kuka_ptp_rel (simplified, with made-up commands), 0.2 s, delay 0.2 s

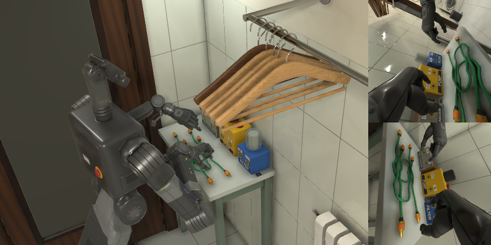R joints 22 16 -61 116 -19 -81 20, 410 -17 900, 43 -30 -85, 79 58 19, 34, tips 15 13 124, 16 80 125, 6 44 74, -10 40 66, -21 38 60. L joints 18 33 -10 89 86 -61 -92, 514 217 911, 55 -24 -80, -6 94 -33, 34, tips 15 -13 124, 16 -80 125, 6 -44 74, -10 -40 66, -21 -38 60. Torso joints 373. Base. Camera -486 -1259 2163, 45 70 -56, 80 -59 -10

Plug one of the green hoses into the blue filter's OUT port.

R: PTP_REL {A1 0.41, A2 -6.33, A3 1.35, A4 -7.20, A5 -4.26, A6 -7.42, A7 3.08}
R: GRIP(21.7)
R: SET_thumb({thumb_x 0.0, thumb_y -1.2, thumb_z 0.0})
R: SET_index({index_x 0.0, index_y -4.3, index_z 0.0})
L: PTP_REL {A1 0.01, A2 -0.01, A3 -0.03, A4 0.03, A5 -0.05, A6 0.02, A7 0.05}
L: GRIP(21.2)
L: SET_thumb({thumb_x 0.0, thumb_y 1.2, thumb_z 0.0})
L: SET_index({index_x 0.1, index_y 4.8, index_z 0.0})
